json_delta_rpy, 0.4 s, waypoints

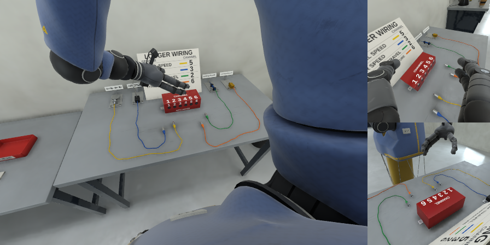R 644 -185 1133, 38 -76 -52, -92 -35 -16, 139, tips 0 -82 177, 15 80 179, -15 80 179. Camera 128 -31 1436, 62 -25 -74, -38 -93 0

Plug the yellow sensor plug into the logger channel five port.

{"arm": {"position": {"x": -2.6, "y": 7.8, "z": -42.5}, "rotation": {"roll": 13.4, "pitch": -4.4, "yaw": -8.9}, "grip": 0.74, "thumb": {"thumb_x": 0.0, "thumb_y": 10.8, "thumb_z": -0.6}, "index": {"index_x": 0.0, "index_y": -18.0, "index_z": -0.6}, "middle": {"middle_x": 0.0, "middle_y": -18.0, "middle_z": -0.6}}}
